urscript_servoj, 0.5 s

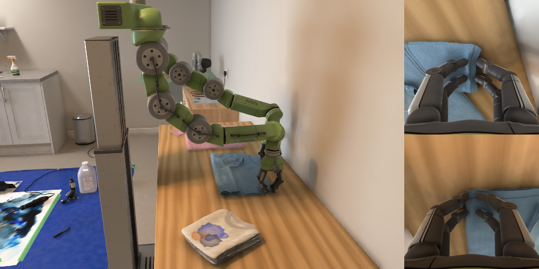R joints -1 8 32 52 144 111 -32, 545 -192 16, 0 0 -100, -100 6 0, 10, tips 19 -11 147, 18 15 146, -18 15 147, -18 -15 147. L joints -12 47 7 21 154 89 -47, 631 77 15, 0 1 -100, 83 -56 0, 15, tips 19 15 146, 18 -15 146, -18 -16 146, -18 14 147. Torso joints 784. Base. Camera 117 -1347 688, 11 93 -34, 99 -12 -1
servoj([-0.0128, 0.1370, 0.5534, 0.9028, 2.5115, 1.9411, -0.5535]) # right
rq_move(234) # right
set_thumb([0.019, -0.011, 0.147]) # right
set_index([0.018, 0.015, 0.146]) # right
set_middle([-0.018, 0.015, 0.147]) # right
set_ring([-0.018, -0.015, 0.147]) # right
servoj([-0.2170, 0.8170, 0.1166, 0.3644, 2.6820, 1.5470, -0.8269]) # left
rq_move(225) # left
set_thumb([0.019, 0.015, 0.146]) # left
set_index([0.018, -0.015, 0.146]) # left
set_middle([-0.018, -0.016, 0.146]) # left
set_ring([-0.018, 0.014, 0.147]) # left
set_torso([0.784])
set_base([0.000, 0.000, 0.0000])

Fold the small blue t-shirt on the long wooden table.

servoj([-0.0125, 0.1134, 0.5589, 0.9194, 2.5128, 1.9397, -0.5535]) # right
rq_move(254) # right
set_thumb([0.019, 0.000, 0.146]) # right
set_index([0.018, 0.007, 0.146]) # right
set_middle([-0.018, 0.007, 0.146]) # right
set_ring([-0.018, -0.005, 0.147]) # right
servoj([-0.2125, 0.7435, 0.1817, 0.4003, 2.6695, 1.5828, -0.8457]) # left
rq_move(255) # left
set_thumb([0.019, 0.007, 0.147]) # left
set_index([0.018, -0.007, 0.147]) # left
set_middle([-0.018, -0.009, 0.146]) # left
set_ring([-0.018, 0.005, 0.147]) # left
set_base([0.000, 0.000, 0.0001])
